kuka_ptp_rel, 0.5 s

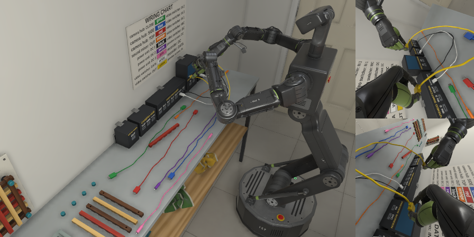R joints 85 31 -71 98 66 -63 -24, 578 -38 1076, 57 -14 -81, 19 98 -3, 6, tips 16 32 124, 17 62 126, 7 45 62, -10 43 56, -22 42 51. L joints 69 43 -48 101 71 -72 -43, 576 171 1079, 56 15 -81, -21 98 3, 6, tips 13 -33 124, 17 -62 125, 7 -45 62, -10 -43 56, -22 -41 51. Torso joints 429. Base. Camera -97 1438 1911, 41 -67 -62, -86 -52 -1

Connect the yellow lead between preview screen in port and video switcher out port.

R: PTP_REL {A1 -9.77, A2 -1.85, A3 -2.04, A4 -8.45, A5 -0.52, A6 15.83, A7 -20.11}
R: GRIP(0.0)
L: PTP_REL {A1 -9.99, A2 -2.55, A3 -0.70, A4 -8.86, A5 2.87, A6 14.27, A7 -23.92}
L: GRIP(0.0)
L: SET_thumb({thumb_x -0.1, thumb_y 6.5, thumb_z 3.8})
L: SET_index({index_x -1.5, index_y -6.7, index_z 4.9})
